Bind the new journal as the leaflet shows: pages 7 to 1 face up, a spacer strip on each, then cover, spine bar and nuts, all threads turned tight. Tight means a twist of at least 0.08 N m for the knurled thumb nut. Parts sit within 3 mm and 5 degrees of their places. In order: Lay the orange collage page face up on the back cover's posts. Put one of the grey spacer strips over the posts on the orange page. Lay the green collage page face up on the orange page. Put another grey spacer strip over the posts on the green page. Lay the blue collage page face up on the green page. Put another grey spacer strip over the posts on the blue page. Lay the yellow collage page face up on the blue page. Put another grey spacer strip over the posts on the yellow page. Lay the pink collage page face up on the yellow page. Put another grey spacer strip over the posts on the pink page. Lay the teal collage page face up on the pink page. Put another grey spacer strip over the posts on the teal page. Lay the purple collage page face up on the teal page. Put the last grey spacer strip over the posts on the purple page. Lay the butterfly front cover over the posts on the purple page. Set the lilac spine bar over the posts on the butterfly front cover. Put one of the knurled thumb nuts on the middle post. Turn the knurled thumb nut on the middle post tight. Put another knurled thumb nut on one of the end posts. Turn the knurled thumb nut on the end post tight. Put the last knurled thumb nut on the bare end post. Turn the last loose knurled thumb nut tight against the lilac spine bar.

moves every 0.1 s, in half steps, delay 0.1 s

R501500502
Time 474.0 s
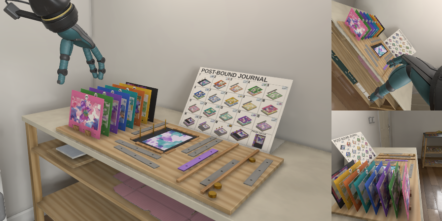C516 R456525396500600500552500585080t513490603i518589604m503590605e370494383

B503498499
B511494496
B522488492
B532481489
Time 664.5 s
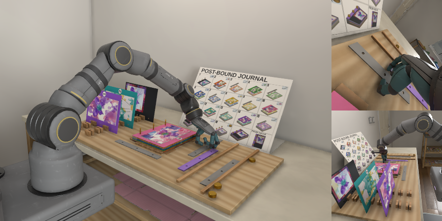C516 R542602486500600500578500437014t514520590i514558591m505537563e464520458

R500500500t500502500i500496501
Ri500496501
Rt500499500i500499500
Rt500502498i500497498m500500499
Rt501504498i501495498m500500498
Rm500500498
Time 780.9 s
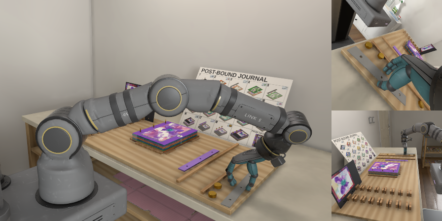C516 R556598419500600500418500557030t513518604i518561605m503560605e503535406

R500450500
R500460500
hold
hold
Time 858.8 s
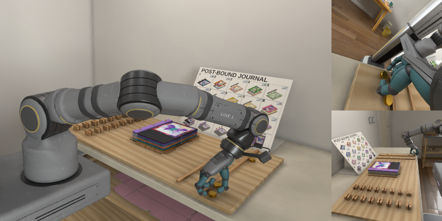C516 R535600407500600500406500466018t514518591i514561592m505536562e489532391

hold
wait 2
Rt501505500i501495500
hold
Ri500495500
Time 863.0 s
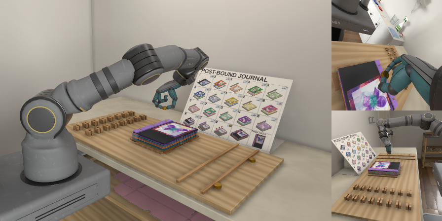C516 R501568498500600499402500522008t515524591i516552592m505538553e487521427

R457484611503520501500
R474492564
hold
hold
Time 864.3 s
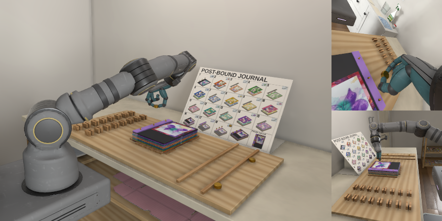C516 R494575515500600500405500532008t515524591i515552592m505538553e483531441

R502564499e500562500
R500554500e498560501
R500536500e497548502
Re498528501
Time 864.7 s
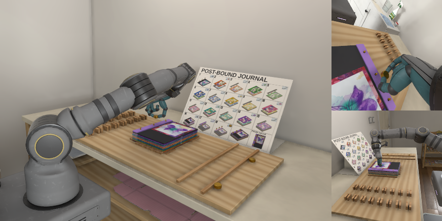C516 R494585515500600500405500532008t515524591i515552592m505538553e483541441

hold
hold
hold
hold
hold
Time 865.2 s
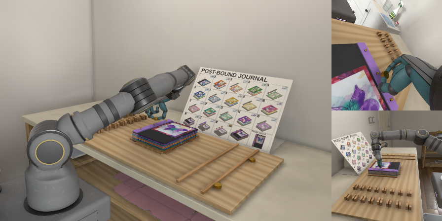C516 R494586515500600501405500532008t515524591i515552592m505538553e483545441

hold
R495506492
R490512485498500501500
R488514481
R491512487
R495510492
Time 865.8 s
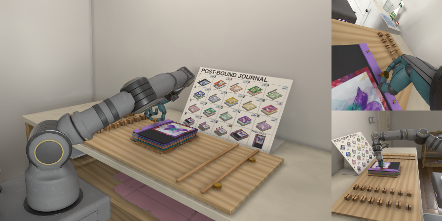C516 R493588514500600500405500532008t515524591i515552592m505538553e484544439

R498508497
R499506498
R500506500
R500506500
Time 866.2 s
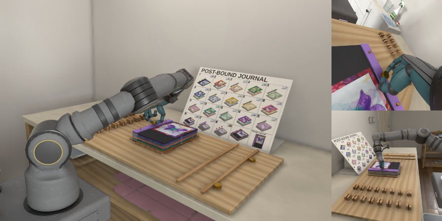C516 R492589513499600500405500532008t515524591i515552592m505538553e484543437

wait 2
Rt501507497
R502504499499508498500t501508497i502491495
R502504499499544498500
R502502499499586498500i502490495
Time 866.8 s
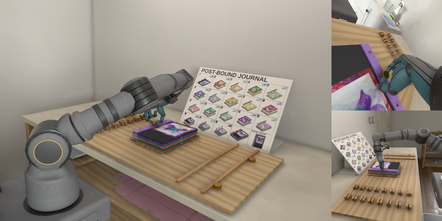C516 R492590513500600500406500533008t515524591i515552592m505538553e484543437

R503502498500620500500t501510496i502489495
R503500498500638500500
R503502498501646502500
R502502496501646502500
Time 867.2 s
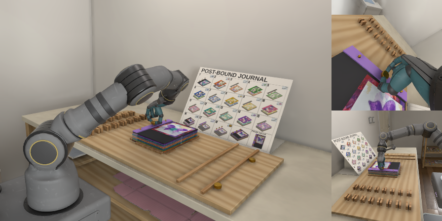C516 R493590513501600499436501577008t515524591i515552592m505538553e481532424

R502502496500638500500t500509496i501490495
R502504496500624500500t501509496i501491495
R502504496502612499500
R501502497502602499500
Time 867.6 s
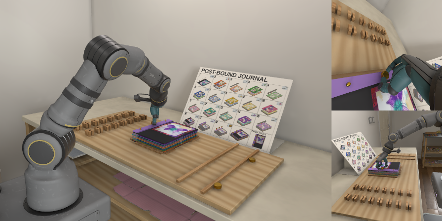C516 R493590513500600498507502600008t515524591i515552592m505538553e463515421

R501500497502600499500t501510496i502489495
R498500497502600499500t501512495i503487494
R498500497502608499500t501513494
R499500498501616497500i501486493
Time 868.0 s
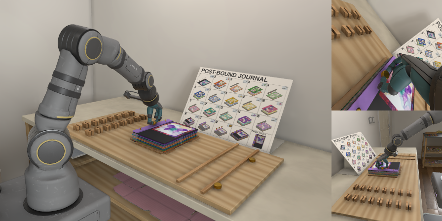C516 R493590512499600498559502580008t515524590i516552591m505538553e447510427

R498500501501630497500
R503498501501640494500t503511496
R502498499500648493500e520542587
R502498499498650494500t503510496i501488494
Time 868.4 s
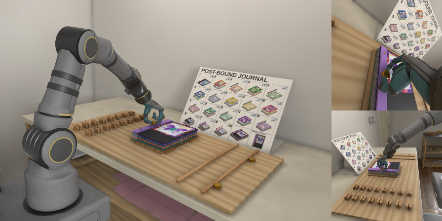C516 R492590512497600499597503526007t514525590i516552592m505538553e444512435

R500498500498652494500t502509496i501489494
R499500498498652497500t502508497i501490495
R499500498498650497500t501507497i501491495
R497500499496642498500t501506498i501492496
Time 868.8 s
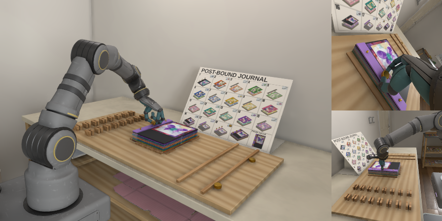C516 R492590512499600500584501446008t515524591i515552592m505538553e449522451

R497500499497604499500i501493496
Rt501505498
hold
Ri501493496
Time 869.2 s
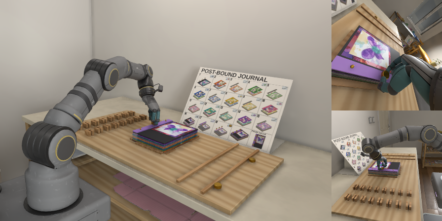C516 R492590512499600500536500407008t516524591i515552592m505538553e453535462

R502500499
Rt500506498
hold
R502500499499498498500t500503499i501496498
R502500499499490498500t501500500i500499500
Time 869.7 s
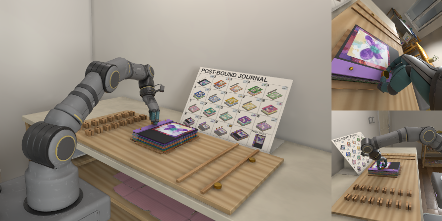C516 R492590512499600500533500406008t516524591i515552592m505538553e453536463

R503498501500464500500t500499500i500501500
R504500500500426500500t500498500i500502500
R504498500500392500500t500497500e475416431
R502498499500370500500t500496501i500502500
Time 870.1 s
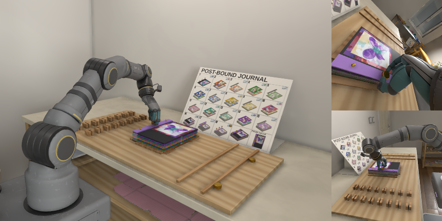C516 R492590512500600500548500412010t516523591i515554592m505538553e452532461

R501498497500360500500t499497500i499503500
R499498498500358500500t499499500i500504500m500499503
R499498498500358500500t499501499i500502499m500500505
R500498500500358500500m500500506
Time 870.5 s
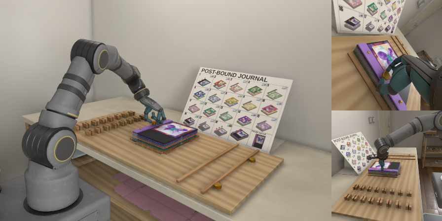C516 R493590512500600499595500467015t516519591i514557592m505537553e447518446

R500498500500362500500t499501500m500500505
R500500500501368502500t499501500m500500504
R502500499503378501500m500500503
R504498500503386501500
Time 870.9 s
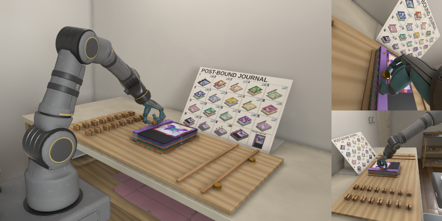C516 R493590512499600498594501534014t515520590i514558591m505537560e444511433

R508496502504394500500
R508496505504398500500e566512462
R508496505503398501500e591524461
R505494504504394502500
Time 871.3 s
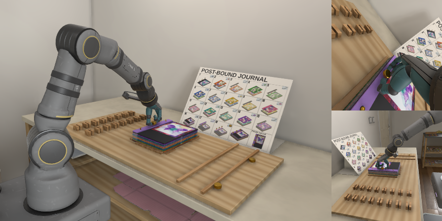C516 R492591512500600498549502587014t514521590i514558591m505537562e448510426

R503492505505386504500
R502490503505376504500
R502492503505366504500
R503494501503360505500
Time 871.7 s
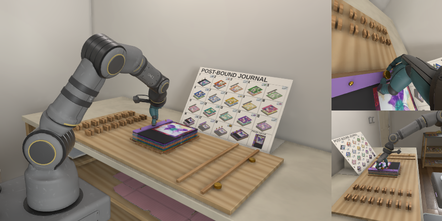C516 R492591512501600498498502600014t514521590i514558591m505537562e466518421

R503498501500358504500
R503502498499358503500
R501504497499358503500
R501504497498358504500
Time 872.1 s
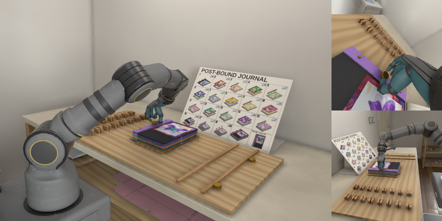C516 R492589513501600500429501571014t514521590i514558591m505537562e482534428

R498504497498382504500
R497504495497424502500
R497502495
hold
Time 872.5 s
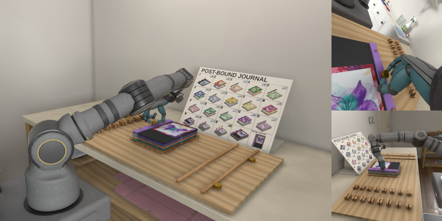C516 R492590513500600501400500502014t514521590i514558591m505537562e481548447

hold
hold
R500500500498502501500t500503500i500497500
R500500500498504501500t500505500i500495500
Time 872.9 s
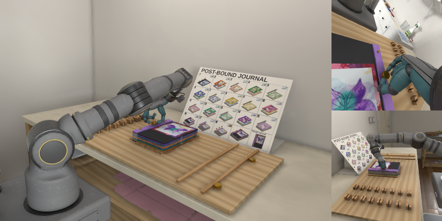C516 R492590513500600500400500496014t514521590i514558591m505537562e480549449

R500498500500508500500
R502498499500518500500t500500499i500499499
R502498499500552500500t500506497i501494497m500500499
R503498501500592500500t502514493i503487493m500500497
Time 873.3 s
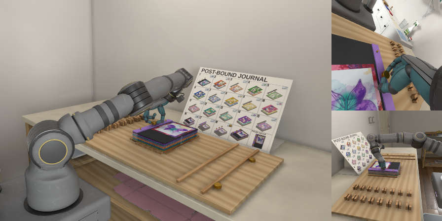C516 R492590513500600500400500500010t514523591i515554591m505537562e480548448

R502498499500624500500t502519491i503483490e515418372
R501498497500638500500i503484491m500500497
R501498497500644500500t503519490i502482490m500500497
R501498497501646502500i502483490
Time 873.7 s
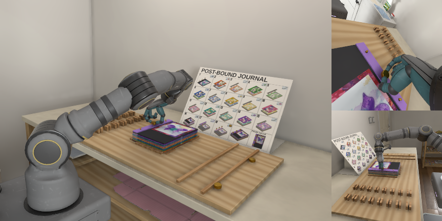C516 R493590513501600499416501554007t513525590i517553591m505537559e483537431

R502500496503644501500t503518490i503483490m500500497
R502500496502642499500t503517491i503485491
R501502494502630499500t503516492i503486492m500500498
R501502494502618499500t502514493i501487493m500500498
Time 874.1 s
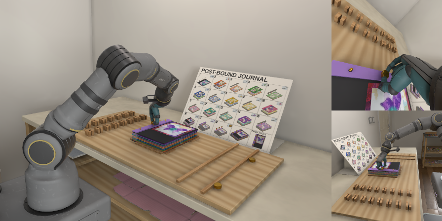C516 R493590513500600499479501598007t514525590i516553591m505537555e470520420

R501502494502606499500i502488494
R501500497502600499500t502513494m500501498
R501498497502598499500
R499498498502600499500t503513494i501486493
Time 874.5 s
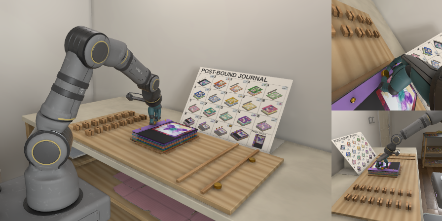C516 R493590512500600498540502592007t514526590i517553591m505537553e451511425

R497498499502608499500
R498498501501616497500
R501496502501628494500
R503494501500638493500
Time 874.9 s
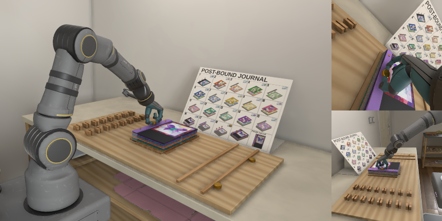C516 R492591512497600498584503555006t514526589i519553591m505538552e444510431

R503494501500644493500
R501496502498646494500t504512495i498488494e527558597
R501496502500646496500t504512495i498489494
R500498500498646497500t504511495i499490494
